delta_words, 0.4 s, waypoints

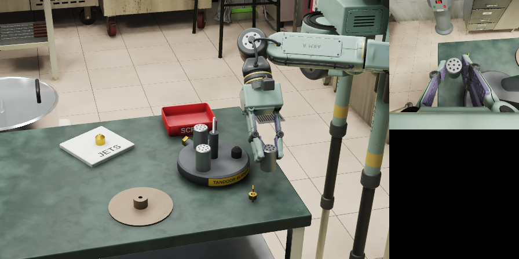R 162 723 1186, 11 68 -73, -99 0 -15, 32. Base. Camera 803, 0 49 87, 100 0 0

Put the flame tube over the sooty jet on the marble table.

R right 15 down 38 near 9 tipnear 1 ccw 6 close 31 B500500500
